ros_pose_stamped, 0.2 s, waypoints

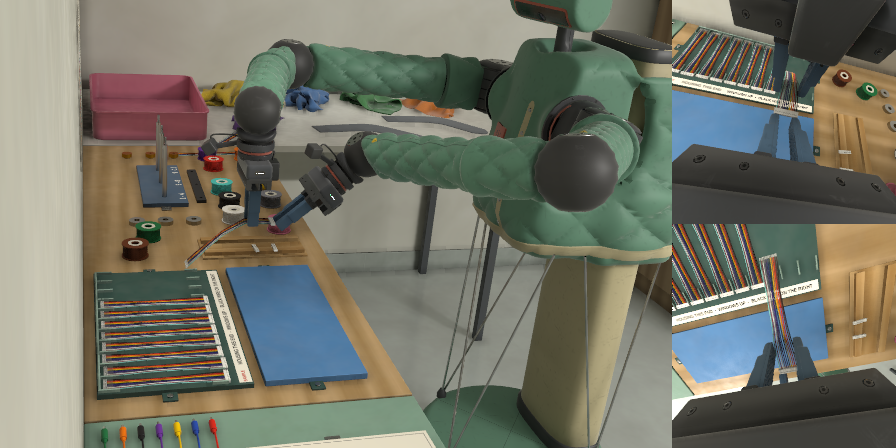R 786 212 945, 1 0 -100, 0 -100 0, 26. L 726 212 935, 76 0 -65, -1 -100 0, 16. Base. Camera 1077 1688 1545, -28 -89 -37, -96 26 9
right_pose: {position: {x: 0.7858, y: 0.2118, z: 0.9451}, orientation: {x: 1.000, y: -0.001, z: 0.003, w: 0.001}}
right_gripper: {position: 0.0259}
left_pose: {position: {x: 0.7263, y: 0.2120, z: 0.9348}, orientation: {x: 0.908, y: -0.003, z: 0.419, w: 0.001}}
left_gripper: {position: 0.0157}
base: {forward: 0.0000, left: 0.0000, turn_left: 0.000}

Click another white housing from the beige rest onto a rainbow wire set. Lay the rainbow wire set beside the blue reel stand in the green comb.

right_pose: {position: {x: 0.7833, y: 0.2127, z: 0.9449}, orientation: {x: 1.000, y: 0.000, z: 0.000, w: 0.000}}
right_gripper: {position: 0.0009}
left_pose: {position: {x: 0.7349, y: 0.2121, z: 0.9350}, orientation: {x: 0.907, y: -0.003, z: 0.421, w: 0.000}}
